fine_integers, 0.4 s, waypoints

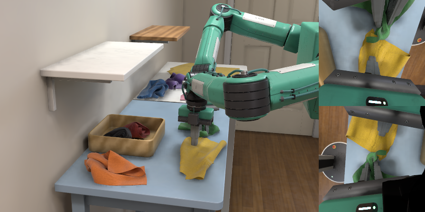R 480 102 817, -10 34 -93, 96 26 0, 14. L 500 206 815, 1 0 -100, -99 13 -1, 0. Base. Camera 376 1408 1328, 19 -93 -31, -98 -21 1
47978,10238,81678,-17178,-22514,-3157,1354,49961,20581,81463,-20668,23584,-96,0,0,0,0

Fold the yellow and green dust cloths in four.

47858,9942,81702,-17107,-22597,-3093,654,49988,20569,81423,-20672,23587,-86,0,-1,2,4
